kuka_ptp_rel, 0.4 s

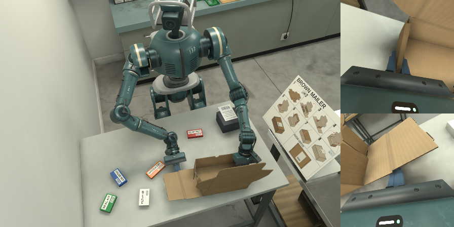R joints 73 31 -121 93 -5 -63 -51, 579 -161 20, 89 -4 -46, -12 -98 -14, 0. L joints 48 10 -30 57 29 -71 -162, 661 151 32, 41 -16 -90, -4 -99 16, 9. Torso joints 437. Base. Camera 1217 -277 1284, -64 11 -76, 25 96 -8

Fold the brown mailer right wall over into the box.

R: PTP_REL {A1 -0.02, A2 -0.39, A3 0.25, A4 -1.29, A5 0.26, A6 0.96, A7 -0.16}
L: PTP_REL {A1 -0.04, A2 0.08, A3 0.01, A4 0.13, A5 0.15, A6 -0.06, A7 -0.18}
L: GRIP(60.1)
